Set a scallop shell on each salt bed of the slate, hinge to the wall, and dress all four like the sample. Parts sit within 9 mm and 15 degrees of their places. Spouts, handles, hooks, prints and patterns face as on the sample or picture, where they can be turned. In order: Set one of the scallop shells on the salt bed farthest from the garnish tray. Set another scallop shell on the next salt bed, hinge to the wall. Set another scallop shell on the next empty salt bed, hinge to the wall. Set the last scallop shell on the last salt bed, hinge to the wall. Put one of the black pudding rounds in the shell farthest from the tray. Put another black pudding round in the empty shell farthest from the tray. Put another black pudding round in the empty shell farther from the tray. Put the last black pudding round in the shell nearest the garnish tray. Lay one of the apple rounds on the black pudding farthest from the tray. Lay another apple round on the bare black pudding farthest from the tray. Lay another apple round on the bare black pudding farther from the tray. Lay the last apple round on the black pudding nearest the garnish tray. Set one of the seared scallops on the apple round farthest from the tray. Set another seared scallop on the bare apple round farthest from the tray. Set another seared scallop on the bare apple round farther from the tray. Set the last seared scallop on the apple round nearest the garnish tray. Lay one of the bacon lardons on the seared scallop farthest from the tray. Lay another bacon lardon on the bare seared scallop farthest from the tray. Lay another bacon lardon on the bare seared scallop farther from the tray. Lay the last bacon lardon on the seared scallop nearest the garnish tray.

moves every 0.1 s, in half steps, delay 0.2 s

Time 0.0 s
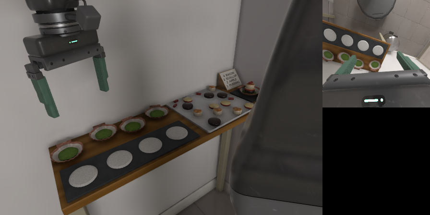C530 R457546337500600500445500416110e524459280

hold
B499495498
B497482492
B495467486
B493456482
R505500504 B493453481
B494459483
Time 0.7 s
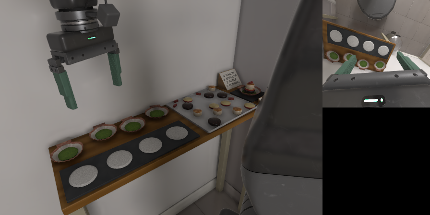C530 R465546347500600500443500418110e529459286

B496473488
hold
hold
hold
hold
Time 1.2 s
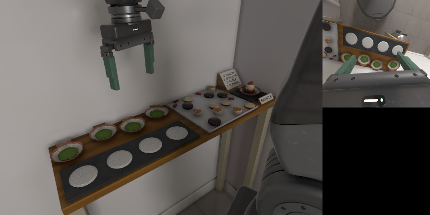C530 R480546362500600500439500421110e543459300

hold
hold
hold
R498500499
R491504501500496500500
R482508502500490500500
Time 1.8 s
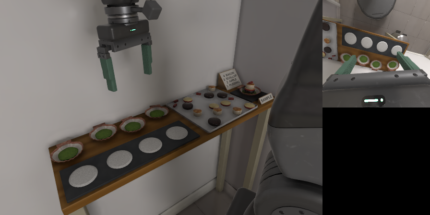C530 R479546361500600500439500420110e542459300

R466512506500486500500
R451518509500484500500
R437528511500482500500
R426534513500482500500
R422536514500484500500
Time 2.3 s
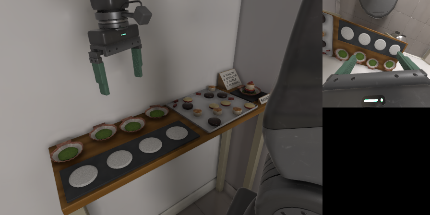C530 R472549363500600500447500415110e536459303

R422538512499484502500
R426540513501482503500
R428542514502482501500
R429544512500484500500
R431546511499484502500
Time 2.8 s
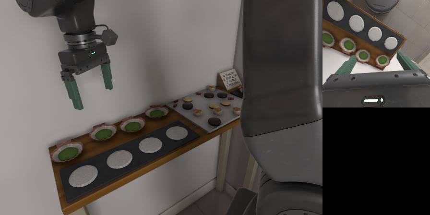C530 R451559367500600500462500407110e517464312

R433550511499484502500
R435554510499482502500
R440558509502482501500
R446562509502484501500
R453570507499484502500
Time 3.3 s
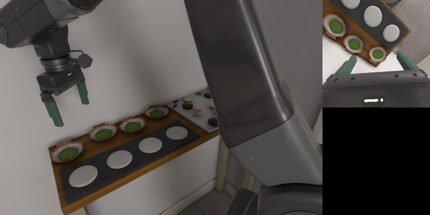C530 R432573370500600499478499403110e498474320

R462574506499482502500
R473566504501482503500
R485556501502484501500
R496540501500486500500
R499526502500488500500
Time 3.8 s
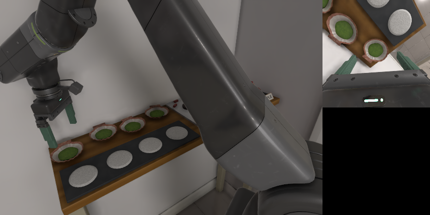C530 R419592372500600500494500400110e483485325

R502512501
hold
hold
hold
hold
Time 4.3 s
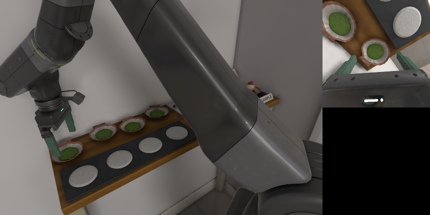C530 R418598372500600500502500400110e480488326

hold
R504496499
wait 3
R502520501
R502540501
R502548501
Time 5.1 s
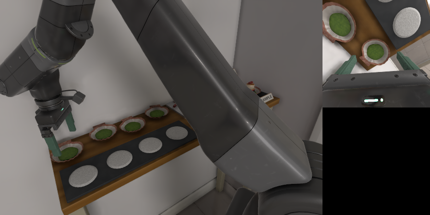C530 R419598372500600500502500400110e480488326

R500542500
R500528500
R502516501
R503506499
hold
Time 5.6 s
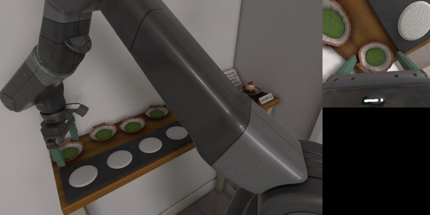C530 R418609372500600500502500400110e476492328

R503498499499500502483
hold
R502498501
hold
hold
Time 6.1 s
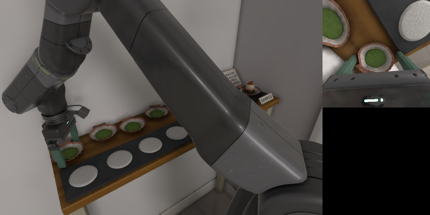C530 R419610372500600500502500400099e476493329

hold
R503492497
R507484492
R517480480500502500500
R530482468
R545486454500502500500
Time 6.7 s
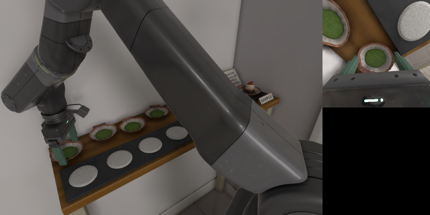C530 R419609372500600500502500400093e477492328

R557492443500504500500
R561496438500504500500
R558498439500504500500
R548498446
R537498453
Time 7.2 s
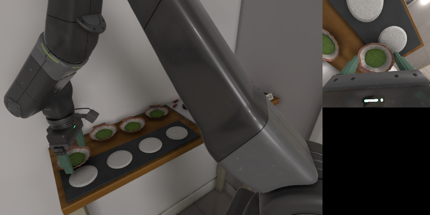C530 R431606359500600500499500400093e485482321

R524498466
R513498479
R507498492
hold
hold
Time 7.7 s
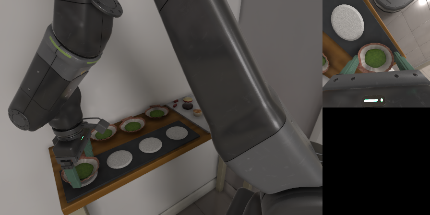C530 R439606348500600500498500400093e490477315

R503502499
R503506499
hold
R503502499500500500514
hold
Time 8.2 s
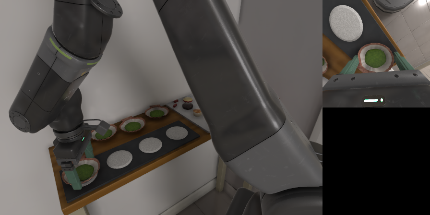C530 R440607348500600500498500400093e490477315

hold
R502498501
hold
hold
R503496499
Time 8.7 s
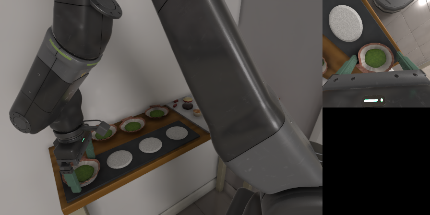C530 R440607348500600500498500400107e490477315

R503486499
R503472503
R504462520
R504458544500500500473
R504466571499500502500
R505480592501500504500
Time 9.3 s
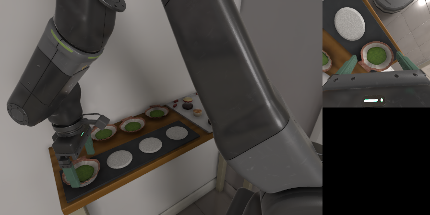C530 R440602350500600500498500400107e493475315

R508490602502500507510
R507496604501500509500
R505498603501500509500
R507502599501500509500
R507504587501498509497
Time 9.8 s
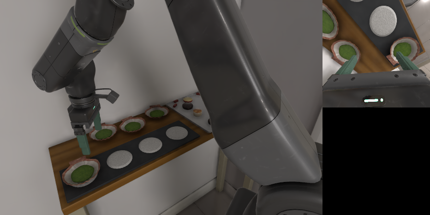C530 R441597374495600500498500400107e495477326

R504506571501500509500
R501510547502500507500
R501512528500500506500
R501506511
R501502503502500501500
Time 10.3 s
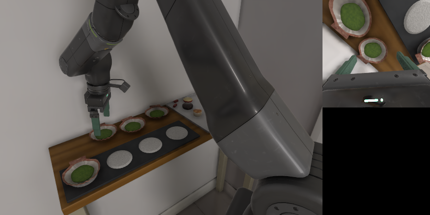C530 R442599396488599500499500400107e494483338

hold
R501498496
hold
hold
hold
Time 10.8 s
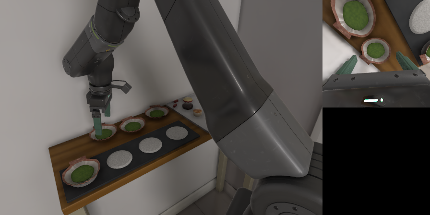C530 R442600397486599500499500400107e494483340

hold
hold
hold
R501498498
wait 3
R501502498500500500474
hold
R501504498
R501502498500500500510
R503502499500500500504
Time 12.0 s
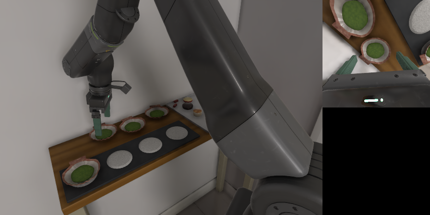C530 R442600397486599500499500400107e494483340

hold
hold
R501500498
hold
hold
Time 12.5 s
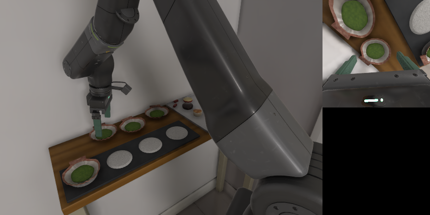C530 R442601397486599500499500400107e494484340

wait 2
R500500500500500500473
R500502500
R503502499
R503502499500500500510
R501502498500500500515
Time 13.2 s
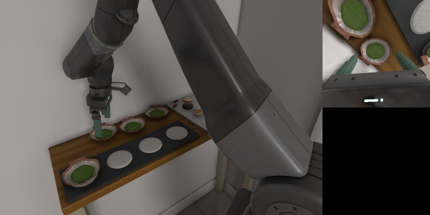C530 R441602397486599500499500400107e493484340

R501502498
hold
hold
hold
hold
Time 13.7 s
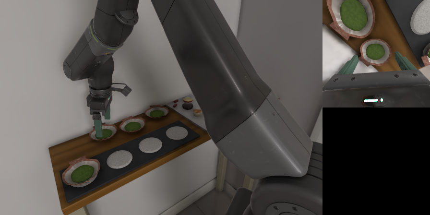C530 R442602397487599500499500400107e493484340

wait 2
R503512499
R503526499
R502530501500502500500
R500526500
R501516498
R501510498
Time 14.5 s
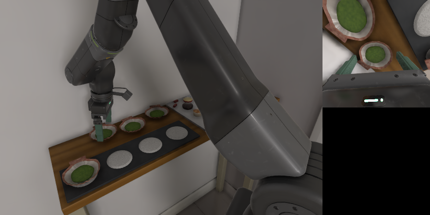C530 R442606397487599500499500400107e491487342

R503504499
hold
hold
hold
R501498498499500502485
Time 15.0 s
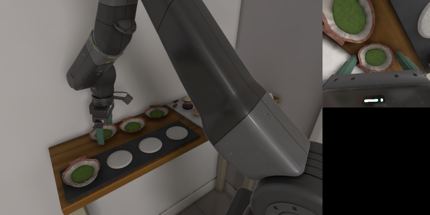C530 R442610397487599500498500400107e490488343

hold
hold
hold
hold
hold
hold
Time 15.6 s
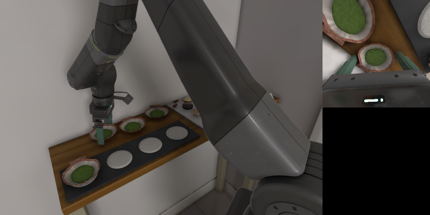C530 R442610397486599500498500400101e491488343

hold
R503492497
R508484490
R518480472
R529482453
R539486433
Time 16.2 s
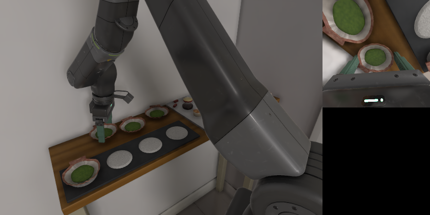C530 R443608396486599500498500400093e492487342

R551492418
R555496411
R555498413
R546498425
R539498439
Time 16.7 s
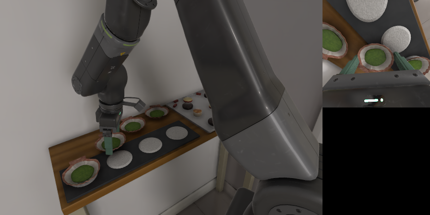C530 R454606378486599500498500400093e499476331

R527500458
R517500474
R508498488
R504498495
hold
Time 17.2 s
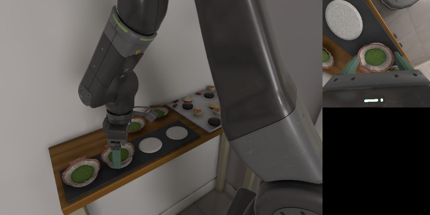C530 R463606363486599500498500400093e505471323

hold
R502502501
R503506499
hold
R501502498500500500516
hold
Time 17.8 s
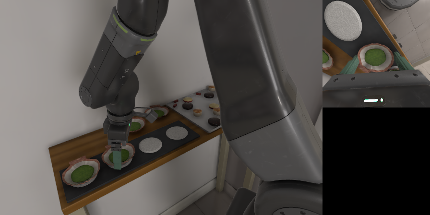C530 R463607363486599500498500400093e504471323

hold
hold
hold
R502488501
R501474503
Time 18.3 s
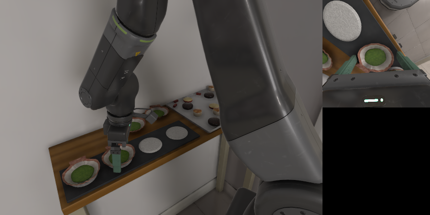C530 R463607363486599500498499400109e504472323

R504460518
R506456540
R509466566501500498500
R510480584502498494500
R512490590501498492500
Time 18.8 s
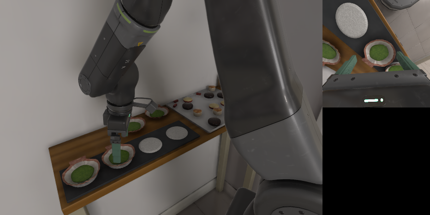C530 R463600367486599500498500400109e509469323

R512496590501498492500
R512500590501496492500
R512502589501496492500
R512506578501498492500
R509508562501498492500
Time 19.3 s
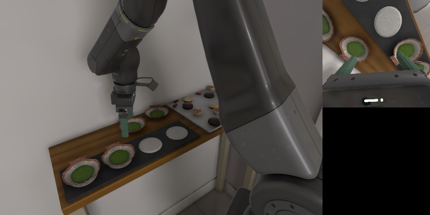C530 R466597392492600500500500400109e507475335

R507510540503498492500
R505512523502498494500
hold
hold
R501498498
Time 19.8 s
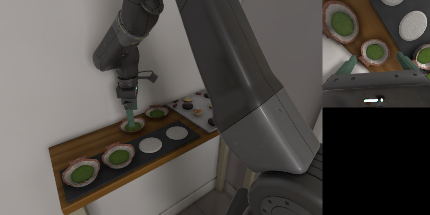C530 R468600407500600500503500400109e503481345

hold
R501502498
R501516498
R501532498
R499538497
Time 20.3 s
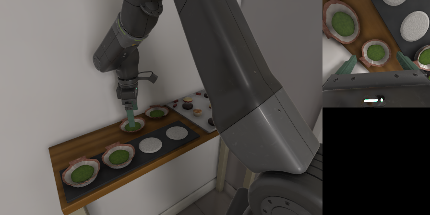C530 R468601407500600500503500400109e503482345

R501536498
R501524498
R503514499
hold
R501500498
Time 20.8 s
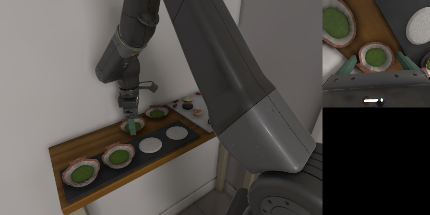C530 R468609407500600500503500400109e499485349

R501498498500502500484
hold
hold
hold
hold
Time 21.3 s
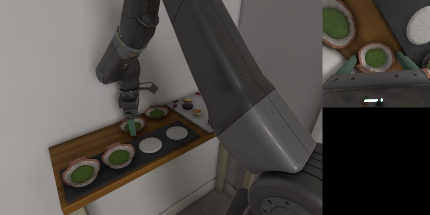C530 R468610407500600500502500400109e499486349

hold
hold
hold
R501498498500500500514
hold
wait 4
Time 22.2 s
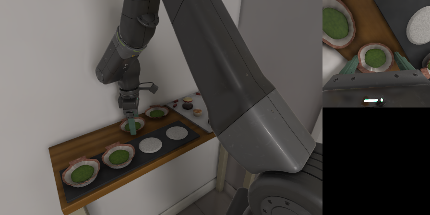C530 R468610407500600500502500400106e499486349

R501494498
R501484498
R501474498
R501464498
R501462496
R501466498
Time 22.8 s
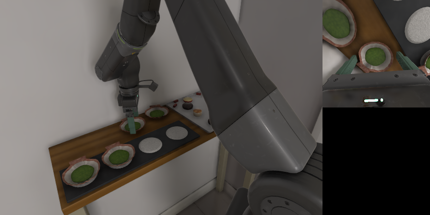C530 R468607407500600500502500400107e500485348

R501476498
hold
hold
hold
R503500499500500500474
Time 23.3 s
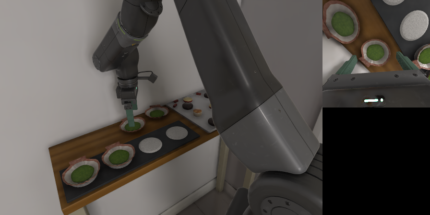C530 R468600407500600500502500400107e503481345

R503502499
R501504498
R501504498500500500510
R501502498500500500509
hold
R501500498
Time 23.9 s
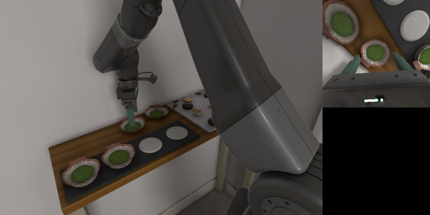C530 R468601407500600500502500400081e502482346

hold
hold
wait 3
R501514498502498501500
R501530498
R501534498
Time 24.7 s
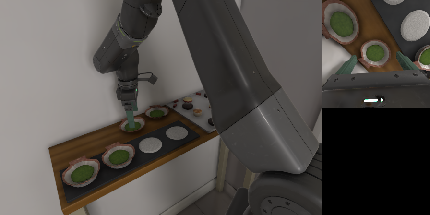C530 R468601407500600500502500400108e502482346

R501530498
R501522498
R501512498
R503504499
hold
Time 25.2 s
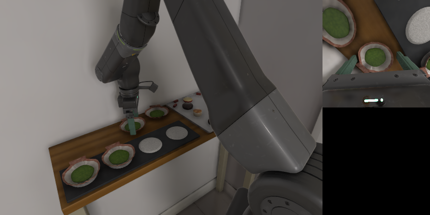C530 R468609407500600500503500400108e499485349

hold
hold
R501498498500500500485
hold
hold
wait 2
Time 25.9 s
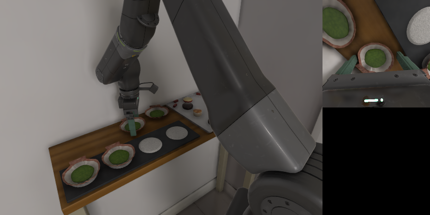C530 R468610407500600500503500400099e499486349

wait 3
R502492494
R506486489
R514482477
R524482461500502500500
R536486443500504500500
